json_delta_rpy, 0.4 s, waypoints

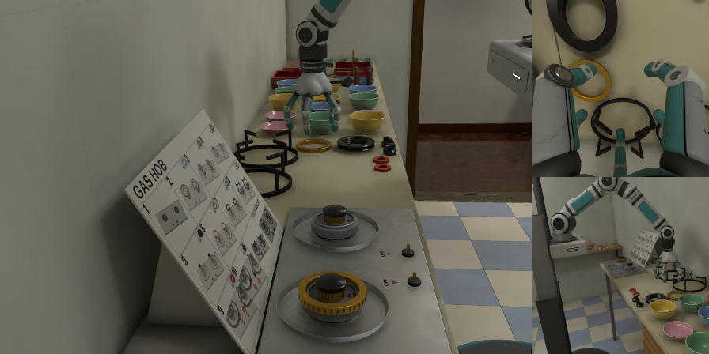R 581 -270 96, 0 0 -100, 75 66 0, 116, tips 0 -66 147, 63 -20 146, 39 53 147, -39 54 147, -63 -20 146. Base. Camera 505 1265 521, 13 -93 -35, -99 -13 -4

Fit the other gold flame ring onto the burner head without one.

{"arm": {"position": {"x": 6.0, "y": -73.8, "z": -11.6}, "rotation": {"roll": -0.3, "pitch": -0.1, "yaw": 0.0}, "thumb": {"thumb_x": 0.0, "thumb_y": -0.2, "thumb_z": 0.0}, "index": {"index_x": 0.1, "index_y": 0.0, "index_z": 0.0}, "middle": {"middle_x": 0.1, "middle_y": -0.1, "middle_z": 0.0}, "ring": {"ring_x": -0.5, "ring_y": 0.5, "ring_z": -0.1}, "little": {"little_x": -0.4, "little_y": -0.1, "little_z": 0.0}}, "base": {"forward": 0.0, "left": 0.1, "turn_left": 0.0}}
